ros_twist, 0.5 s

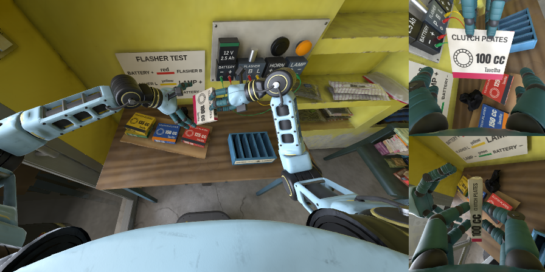R 503 -67 262, 34 70 -63, 34 -72 -61, 15, tips 19 -17 130, 19 14 130, -19 15 130, -19 -17 130. L 512 29 247, 38 -68 -63, -88 -5 -47, 112, tips 19 78 123, 19 -79 123, -19 -79 123, -19 79 123. Base. Head -4 56. Camera 125 -4 619, 55 -4 -83, -6 -100 0

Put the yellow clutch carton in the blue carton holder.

right_twist: {linear: {x: -0.052, y: -0.078, z: 0.010}, angular: {x: -0.54, y: 0.34, z: -0.15}}
right_gripper: {position: 0.000}
right_thumb: {thumb_x: 0.000, thumb_y: 0.006, thumb_z: -0.006}
right_index: {index_x: 0.000, index_y: -0.009, index_z: -0.010}
right_middle: {middle_x: 0.000, middle_y: -0.008, middle_z: -0.010}
right_ring: {ring_x: 0.000, ring_y: 0.010, ring_z: -0.010}
left_twist: {linear: {x: 0.035, y: 0.118, z: -0.046}, angular: {x: 0.11, y: 0.38, z: 0.58}}
left_gripper: {position: 0.112}
left_thumb: {thumb_x: 0.000, thumb_y: 0.000, thumb_z: 0.000}
left_index: {index_x: 0.000, index_y: 0.000, index_z: 0.000}
left_middle: {middle_x: 0.000, middle_y: 0.000, middle_z: 0.000}
left_ring: {ring_x: 0.000, ring_y: 0.000, ring_z: 0.000}
cmd_vel: {linear: {x: 0.000, y: 0.000}, angular: {z: 0.000}}
head: {pan: 0.00, tilt: 0.00}
